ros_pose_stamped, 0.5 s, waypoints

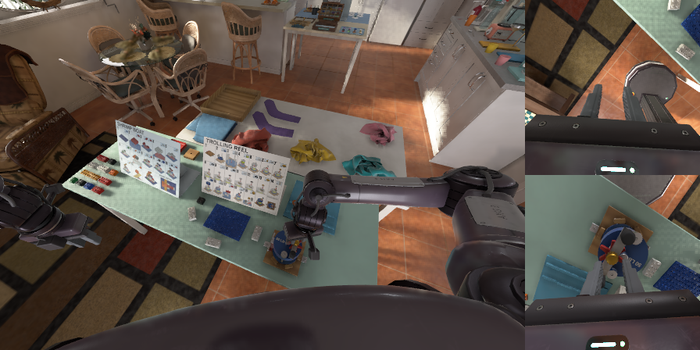R 325 -164 204, 1 0 -100, -5 100 0, 29. L 370 451 322, 0 0 -100, 4 -100 0, 31. Base. Camera 129 -9 854, 60 -9 -79, -15 -99 0
right_pose: {position: {x: 0.3249, y: -0.1635, z: 0.2038}, orientation: {x: -0.027, y: 1.000, z: 0.001, w: 0.004}}
right_gripper: {position: 0.0291}
left_pose: {position: {x: 0.3700, y: 0.4507, z: 0.3218}, orientation: {x: -1.000, y: -0.022, z: -0.002, w: 0.001}}
left_gripper: {position: 0.0309}
base: {forward: 0.0000, left: 0.0000, turn_left: 0.000}

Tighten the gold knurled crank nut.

right_pose: {position: {x: 0.3088, y: -0.2002, z: 0.2467}, orientation: {x: -0.076, y: 0.997, z: 0.000, w: 0.004}}
left_pose: {position: {x: 0.3698, y: 0.4505, z: 0.3222}, orientation: {x: -1.000, y: -0.022, z: -0.002, w: 0.001}}
base: {forward: -0.0001, left: 0.0000, turn_left: 0.000}
